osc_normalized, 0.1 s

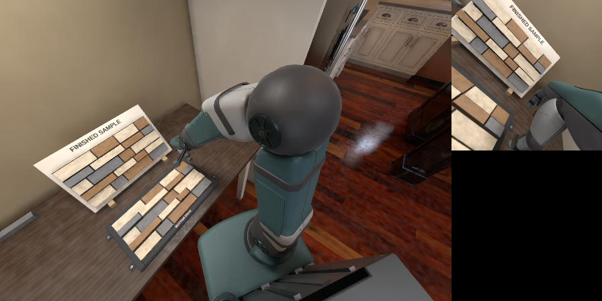R 463 179 986, 4 -6 -100, 88 47 0, 40, tips 15 9 124, 16 84 125, 7 44 74. Base. Camera 10 148 1573, 57 -20 -80, -33 -94 0

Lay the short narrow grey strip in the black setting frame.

[0.000, 0.000, 0.000, 0.004, 0.003, -0.001, 0.17, 0.000, 0.000, 0.000, 0.000, 0.000, 0.000, 0.000, 0.000, 0.000, 0.000, 0.000, 0.000]
